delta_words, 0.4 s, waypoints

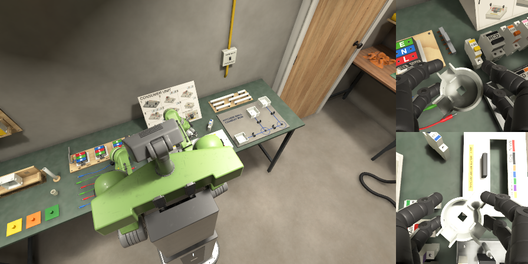R -52 1159 873, 45 87 22, 45 0 -90, 49, tips 18 -33 147, 18 33 147, -18 34 147, -18 -34 146. L -416 1157 741, 0 74 67, 100 0 -1, 50, tips 18 33 147, 18 -33 147, -18 -35 147, -18 35 147. Base. Camera 2161, -1 80 60, 100 1 0

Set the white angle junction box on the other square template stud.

R right 0 tipaway 0t500500500i500500500m500462486r500538487 L right 0 tipaway 0 open 1t500500500i500500500m500534489r500469491 B495378502
